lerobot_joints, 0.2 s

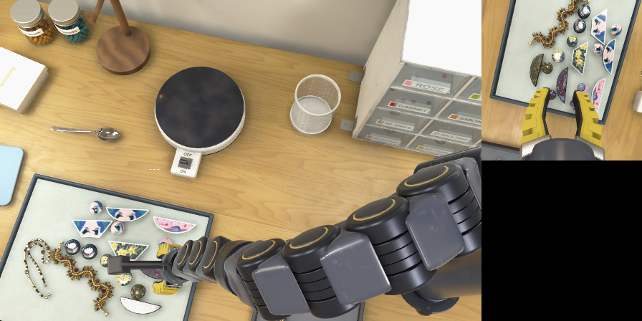R joints -60 16 -16 29 141 4 75, 186 417 72, 24 35 -91, 81 -59 -1, 37. Camera 59 346 865, 26 -16 -95, -53 -85 0
{"j1.pos": -60.3, "j2.pos": 16.0, "j3.pos": -16.3, "j4.pos": 28.7, "j5.pos": 141.2, "j6.pos": 4.0, "j7.pos": 75.4, "grip.pos": 41}

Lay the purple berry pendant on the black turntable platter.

{"j1.pos": -60.3, "j2.pos": 16.0, "j3.pos": -16.3, "j4.pos": 28.7, "j5.pos": 141.2, "j6.pos": 4.0, "j7.pos": 75.4, "grip.pos": 40}
